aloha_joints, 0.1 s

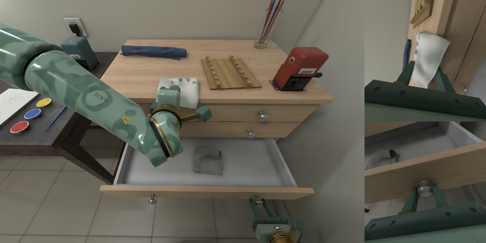R joints 16 64 -75 123 -37 -80 136, 368 -287 515, 85 -1 -53, -1 -100 1, 34. L joints 133 13 -119 128 63 -113 70, 598 24 832, 94 -8 -34, -34 4 -94, 51. Torso joints 86. Base. Head 0 50. Camera 274 0 1107, 64 0 -77, 0 -100 0
[2.318, 0.219, -2.070, 2.230, 1.091, -1.974, 1.226, 0.46, 0.279, 1.124, -1.315, 2.143, -0.638, -1.388, 2.374, 0.31, 0.086, 0.000, 0.000, 0.000, 0.002, 0.874]

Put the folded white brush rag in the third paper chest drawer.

[2.321, 0.219, -2.066, 2.235, 1.099, -1.978, 1.228, 0.41, 0.280, 1.124, -1.315, 2.143, -0.637, -1.386, 2.374, 0.22, 0.086, 0.000, 0.000, 0.000, 0.001, 0.874]
